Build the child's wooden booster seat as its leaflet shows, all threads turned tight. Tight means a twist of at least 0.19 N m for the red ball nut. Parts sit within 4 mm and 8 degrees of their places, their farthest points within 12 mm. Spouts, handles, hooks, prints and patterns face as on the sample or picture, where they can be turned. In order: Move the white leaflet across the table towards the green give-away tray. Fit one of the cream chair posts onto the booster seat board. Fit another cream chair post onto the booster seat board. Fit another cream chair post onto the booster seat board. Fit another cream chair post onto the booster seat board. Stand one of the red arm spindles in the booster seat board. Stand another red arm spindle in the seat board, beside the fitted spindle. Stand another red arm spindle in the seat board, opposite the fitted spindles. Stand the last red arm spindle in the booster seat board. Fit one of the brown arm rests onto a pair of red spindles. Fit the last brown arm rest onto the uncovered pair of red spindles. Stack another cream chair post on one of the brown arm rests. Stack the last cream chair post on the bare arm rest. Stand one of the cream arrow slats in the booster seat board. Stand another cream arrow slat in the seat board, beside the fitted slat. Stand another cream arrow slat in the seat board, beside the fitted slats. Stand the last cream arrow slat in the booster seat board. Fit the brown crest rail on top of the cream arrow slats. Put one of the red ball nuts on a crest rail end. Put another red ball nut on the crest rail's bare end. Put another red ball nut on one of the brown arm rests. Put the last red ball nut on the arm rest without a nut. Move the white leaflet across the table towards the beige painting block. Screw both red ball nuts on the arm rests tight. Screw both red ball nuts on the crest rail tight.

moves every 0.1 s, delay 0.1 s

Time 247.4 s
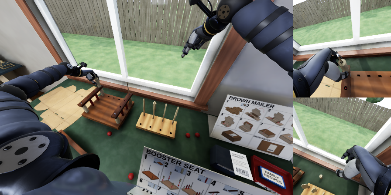C546 R545548373465592515531497595025t515519624i515574625m506543574r490540566l478539560e596533278 L403618411537593502503501400025t515481624i516426626m506456574r490459563l478460557e384559307 E524546

Lr500500502
Lr500500502l500500502
L499498500
L496490499r500500502
L493479499r500501501
L491466499500501500500
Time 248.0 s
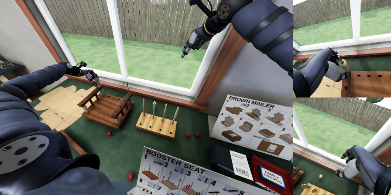C546 R545548373465592515531497595025t515519624i515574625m506543574r490540566l478539560e596533278 L402617410537593502503501400025t515481624i516425626m506457574r490459565l478461559e384559307 E524546

L491456499500502500500
L495449500500503500500
L501447500500505500500
L510448501500506500500
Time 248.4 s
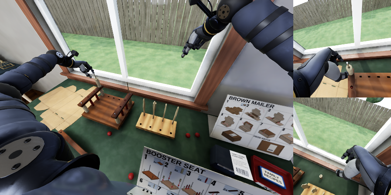C546 R545548373465592515531497595025t515519624i515574625m506543574r490540566l478539560e596533278 L399598410537593502500502400025t515481624i516425626m506457574r490460566l478461559e383556306 E524546

L519454502500506500500
L535472504500506500500
L548491505500506500500
L554505505500506500500e507500510
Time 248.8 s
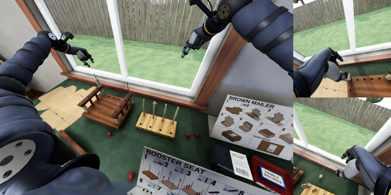C546 R545548373465592515531497595025t515519624i515574625m506543574r490540566l478539560e596533278 L407580411537593498491502400025t515481624i516425626m506457574r490460566l478461559e387554311 E524546

L553513504500505500500e507501509
L553515503500505499500e508502511
L552514502500505499500
L553513500500505500500
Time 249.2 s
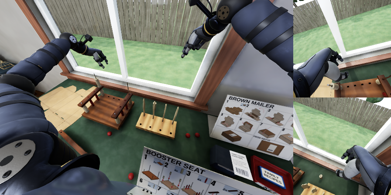C546 R545548373465592515531497595025t515519624i515574625m506543574r490540566l478539560e596534278 L431584413537593495483502401025t515481624i516425626m506457574r490460566l478461559e390554315 E524546

L553515497500505500500
L552515493500505500500
L551515489500505500500
L551514486501505499500
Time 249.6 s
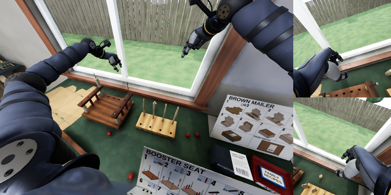C546 R545548373465592515531497595025t515519624i515574625m506543574r490540566l478539560e596533278 L454590411536593492475501403025t515481624i516425626m506457574r490460566l478461559e396556320 E524546

L550514483501505499500e509501508
L548514480500505500500
L547514478500505500500
L547515476500505500500
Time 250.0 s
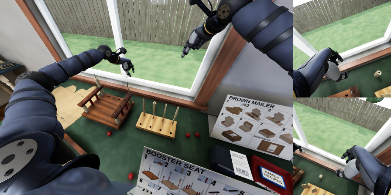C546 R545548373465592515531497595025t515519624i515574625m506543574r490540566l478539560e596533278 L476597404536593490468502405025t515481624i516425626m506457574r490460566l478461559e400557324 E524546

L546514475500505500500
L544517475500505500500
L542522476500505500500
L535531480500505499500e515510508
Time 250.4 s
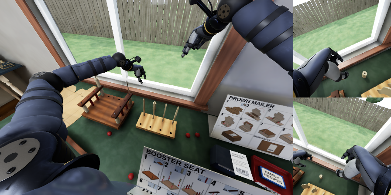C546 R545548373465592515531497595025t515519624i515574625m506543574r490540566l478539560e596533278 L496604393534593488461502408025t515481624i516425626m506457574r490460566l478461559e406561327 E524546

L527541485500505499500e514514506
L515549492500505500500e512517504
L506553497500505500500e510519502
L502551499500505500500
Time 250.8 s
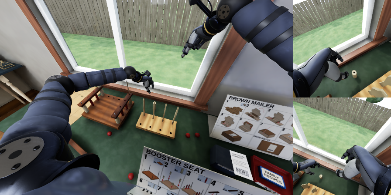C546 R545548373465592515531497595025t515519624i515574625m506543574r490540566l478539560e596533278 L509621386534593485454502411025t515481624i516425626m506457574r490460566l478461559e412567330 E524546

L502547498500504500500
L503535498
L504523498
L502510499
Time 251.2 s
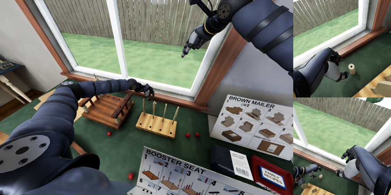C546 R545548373465592515531497595025t515519624i515574625m506543574r490540566l478539560e596533278 L510641385533593482449502414025t515481624i516425626m506457574r490460566l478461559e417575330 E524546

L501503499
hold
hold
L504507498500501500500
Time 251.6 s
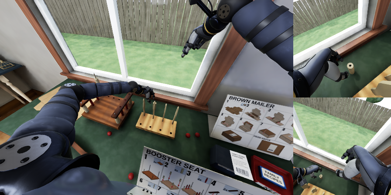C546 R545548373465592515531497595025t515519624i515574625m506543574r490540566l478539560e596533278 L511644385533593483449502414025t515481624i516425626m506457574r490460566l478461559e418576331 E524546

L507515495
L509521494
L510523494500500499500
L509521496
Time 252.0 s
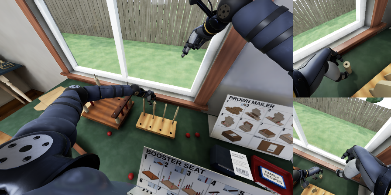C546 R545548373465592515531497595025t515519624i515574625m506543574r490540566l478539560e596533278 L514652383533593482448502415025t515481624i516425626m506457574r490460566l478461559e421581331 E524546

L506516497e509506501
L503508499
L501503499
hold
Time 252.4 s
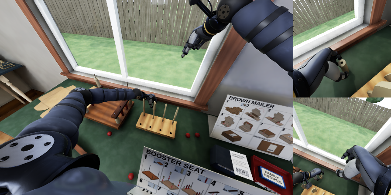C546 R545548373465592515531497595025t515519624i515574625m506543574r490540566l478539560e596533278 L516657382533593482448503415025t515481624i516425626m506457574r490460566l478461559e424583331 E524546

Lt500496500i500504500
Lt500495500i500505500
Lt500495500i500505500
Lt500496500i500505500
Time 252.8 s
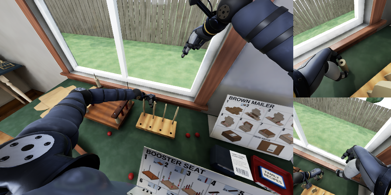C546 R545548373465592515531497595025t515519624i515574625m506543574r490540566l478539560e596533278 L516657382533593483448503415018t515476624i516430626m506457574r490460566l478461559e424583331 E524546

Lt500496500i500505500
Lt500496500i500505500
Lt500496500i500505500
Lt500499500i500502500
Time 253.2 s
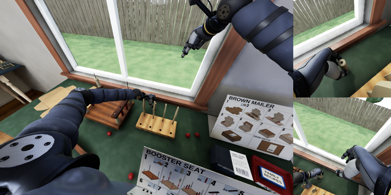C546 R545548373465592515531497595025t515519624i515574625m506543574r490540566l478539560e596533278 L516657382533593483448503415013t515473625i516434626m506457574r490460566l478461559e424583331 E524546

Lt500493498i500508497m500500499r500500499l501500499
Lt501485496i502515495m500500497r500500497l501500497
Lt502480493i503519493
Lt502480494m500500497r500500497
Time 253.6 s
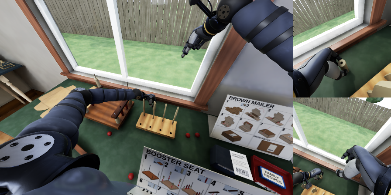C546 R545548373465592515531497595025t515519624i515574625m506543574r490540566l478539560e596533278 L516657382533593483448503415011t515472624i515436625m506456572r490460564l479461558e424583331 E524546

Lt502480494i503519494m500500497r500500497l500500498
Lm500500497r500500497l500500498
Lm500500497r500500497l501499498
L500498500m500500497r500500497l501499498
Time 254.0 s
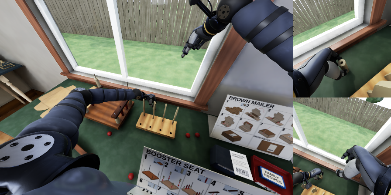C546 R545548373465592515531497595025t515519624i515574625m506543574r490540566l478539560e596533278 L516657382533593483448503415011t515472624i516436625m507456568r491460560l479460555e424583331 E524546

L500489500
L500478500i502519493m500500497r500499498l500500498
L499465500
L496455500
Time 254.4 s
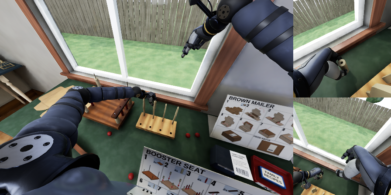C546 R545548373465592515531497595025t515519624i515574625m506543574r490540566l478539560e596533278 L516651382533593483448503415011t515472624i516436625m507456565r491460558l479460553e422581331 E524546

L488451500m500499498r499499499l500499499
L478452501500499500500e476474496
L472454502
L470456503r500499499l500499499
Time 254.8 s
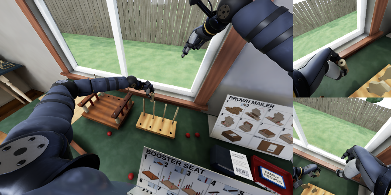C546 R545548373464592515531497595025t515519624i515574625m506543574r490540566l478539560e596533278 L509629383534593484449503414011t515472624i515436625m507455563r490459557l479459552e414571330 E524546

L470456503500500501500
L470455503
L470456502499499500500
L470456502
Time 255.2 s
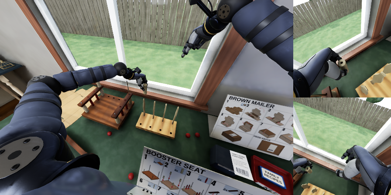C546 R545548373464592515531497595025t515519624i515574625m506543574r490540566l478539560e596533278 L494607384533593484450503413011t515472624i515436625m507455563r490458556l478458551e400561323 E524546

L470456503
L470456503
L470456503500499501500
L470456503e489486491
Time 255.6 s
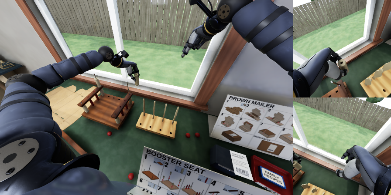C546 R545548373465592515531497595025t515519624i515574625m506543574r490540566l478539560e596533278 L482590385534593484451503413011t515472624i515436625m507455563r490458556l478458551e395557319 E524546

L470456503
L471462502
L478491502500499500500
L488521502
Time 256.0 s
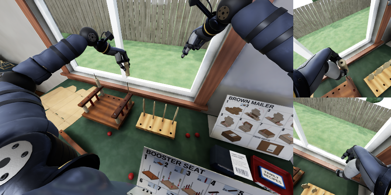C546 R545548373465592515531497595025t515519624i515574625m506543574r490540566l478539560e596534278 L469574387533593485451503413011t515472624i515436625m507455563r490458556l478458551e391553316 E524546

L496530501
L499522500
L500511500
L501503499
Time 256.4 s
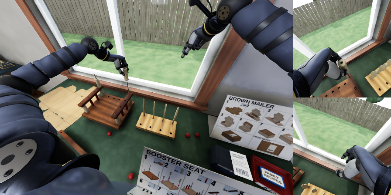C546 R545548373465592515531497595025t515519624i515574625m506543574r490540566l478539560e596534278 L467585387533593484452503412011t515472624i515436625m507455563r490458556l478458551e388555313 E524546

L501500499
hold
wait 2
L499501501499500500500
L499502501
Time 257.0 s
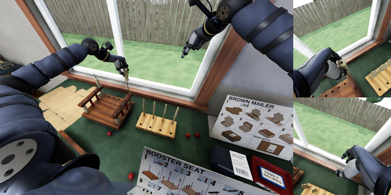C546 R545548373465592515531497595025t515519624i515574625m506543574r490540566l478539560e596534278 L467585387533593484452502412011t515472624i515436625m507455563r490458556l478458551e389555313 E524546

L499504501499500499500
L499506501
L499506500
L500505499
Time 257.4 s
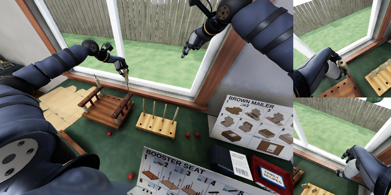C546 R545548373465592515531497595025t515519624i515574625m506543574r490540566l478539560e596534278 L467587387534592483452502412011t515472624i515436625m507455563r490458556l478458551e389556313 E524546

hold
hold
hold
L500510500
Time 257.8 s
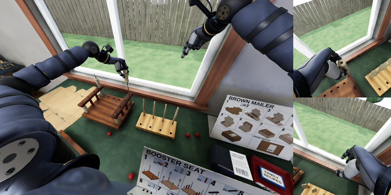C546 R545548373465592515531497595025t515519624i515574625m506543574r490540566l478539560e596534278 L467588387534592483452502412011t515472624i515436625m507455563r490458556l478458551e388556313 E524546

L500521500
L500530500
L500535500
L500538500
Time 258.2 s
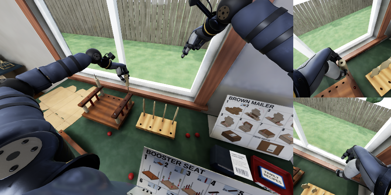C546 R545548373465592515531497595025t515519624i515574625m506543574r490540566l478539560e596534278 L467598387534592483452502412011t515472624i515436625m507455563r490458556l478458551e388557312 E524546

L500537499
L500534499
L500529500e501503501
L501521500
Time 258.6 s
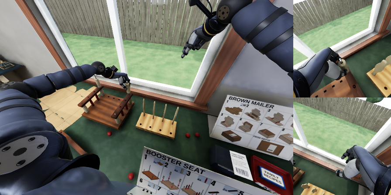C546 R545548373465592515531497595025t515519624i515574625m506543574r490540566l478539560e596534278 L467614387534592483452502412011t515472624i515436625m507455563r490458556l478458551e388561312 E524546

L501512500t502485496i502514496r500499500
L500506499t501495499i501505499
Lt500501500i500499500r500501500
Lt500502500i500498500r500501500
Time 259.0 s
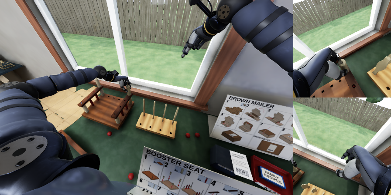C546 R545548373465592515531497595025t515519624i515574625m506543574r490540566l478539560e596533278 L467618387534592483452502412013t515473624i515435626m507455563r490458556l478458551e389561313 E524546

Lt500503500i500497500
Lt500504500i500496500
Lt500508500i500492500m500501505r500500503l500502504
Lt500506500m500502507r500501503l500501503
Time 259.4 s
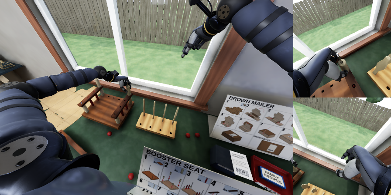C546 R545548373465592515531497595025t515519624i515574625m506543574r490540566l478539560e596533278 L467619387534592483452502412020t515477624i515430626m507456564r490459557l478458551e389561313 E524546

Lm500502508r500501507l501502506
Lm500500506l500500503
Lm500499504l500500503
Lr500500502l500500502
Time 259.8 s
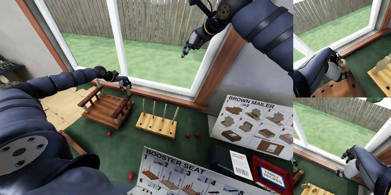C546 R545548373465592515531497595025t515519624i515574625m506543574r490540566l478539560e596533278 L467619387534592483452502412025t515481624i515425626m507457572r490460563l478460557e389561313 E524546

Lm500500502r500500502
hold
Lr500500502l500501501
L500498500
L500491500
L500482500l501500501
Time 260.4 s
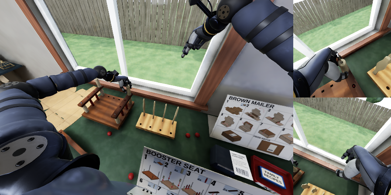C546 R545548373465592515531497595025t515519624i515574625m506543574r490540566l478539560e596533278 L467618387534592483452502412025t515481624i515425626m507457574r490460566l478461559e389561313 E524546

L500471500501501500500
L501463499501503501500
L503461498502506501500
L505465498502509501500
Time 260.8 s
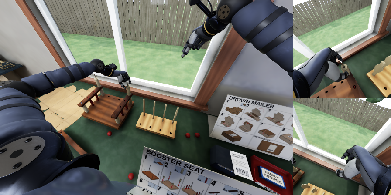C546 R545548373465592515531497595025t515519624i515574625m506543574r490540566l478539560e596533278 L467604387533593483449503414025t515481624i515425626m507457574r490460566l479461560e388558312 E524546

L505474498502508501500
L504483498502506500500
L502492499
L500498500500501500500
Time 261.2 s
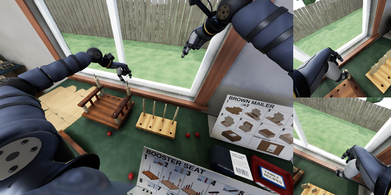C546 R545548373465592515531497595025t515519624i515574625m506543574r490540566l478539560e596533278 L469594386530594483440505420025t515481624i515425626m507457574r490460566l479461560e389557313 E524546

hold
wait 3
Lt500501500i500499500
Lt500507501i501491501m499499511
Lt500518501i504481501m498485534
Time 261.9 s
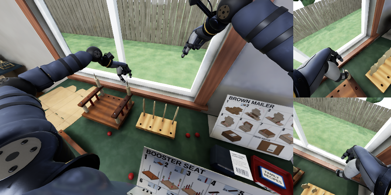C546 R545548373465592515531497595025t515519624i515574625m506543574r490540566l478539560e596533278 L469594386530594483440505420026t515482624i515425626m507457575r490460566l479461560e389557314 E524546

Lt500526500i507474499m499463547
Lt500524498i506482499m501442538
Li505488497m501455517
Lm501472502
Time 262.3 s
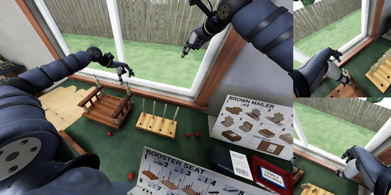C546 R545548373465592515531497595025t515519624i515574625m506543574r490540566l478539560e596533278 L469594386530594483440505420088t515509624i522398625m506413626r490460566l479461560e389557314 E524546

Lm500488499
hold
L504500498500502500500t500492501i500505500m500511500
L511501494501505500500t500489501i500509499m500512500
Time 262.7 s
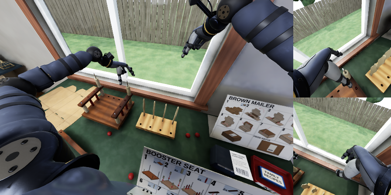C546 R545548373465592515531497595025t515519624i515574625m506543574r490540566l478539560e596533278 L469594386530594483440505420096t515512623i523399626m506394625r490460566l479461560e389557314 E524546

L520503489503509501500t500485501i500507499m500512500
L529504485504512501500t500488500m500512500e508499509
L535505482505515501500t500488500i501507499m500512500
L537506480505517502500t500487500i501511500m500512500
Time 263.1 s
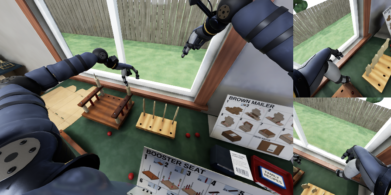C546 R545548373465592515531497595025t515519624i515574625m506543574r490540566l478539560e596533278 L479596381527595483428507431071t515495624i523408625m506412625r490460566l479461560e392557316 E524546

L538507480505517502500t500488500i500512500m500512500
L538506480505517501500t500489500i500512500m500512500
L538506480505517501500t500491500i500512500m500512500
L538506479505517501500t500491500i500512500m500505500
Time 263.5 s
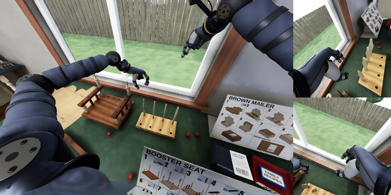C546 R545548373465592515531497595025t515519624i515574625m506543574r490540566l478539560e596533278 L497599371519597484411510456038t515480624i524425625m506429625r490460566l479461560e401560324 E524546

L538505479505517501500t500492500i500505500m500505500e522503515
L538505479505516501500t500497500i500505500e526503516
L538506480505516501500i500501500m500501500e528503516
L538507479505517501500t501495499i499505499m500503499r500500499l500500499
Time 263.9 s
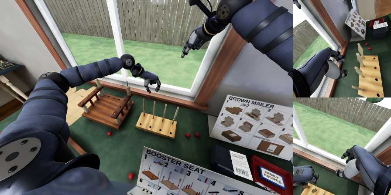C546 R545548373465592515531497595025t515519624i515574625m506543574r490540566l478539560e596533278 L512602363514598487403511477026t515474625i524432626m506433625r490460566l479461560e409562329 E524546

L538505480505517501500t500498500i500501500m500501500l500501500
L538506479505517502500t500494498i500503499m500503499l500500499
L538506479505517502500t500501500i500499500m501500500l500500501
L538506479505517501500e536502510
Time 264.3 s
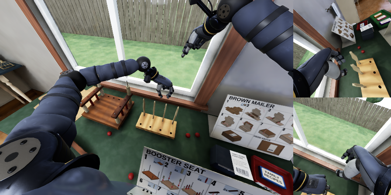C546 R545548373465592515531497595025t515519624i515574625m506543574r490540566l478539560e596533278 L529604354509599492401509505020t515470624i524435625m506435625r490460566l479461559e424563336 E524546

L536507480505516501500t500503501m500499501e536502508
L534509481504515501500e536503506
L526512486503511500500
L514514493502506500500
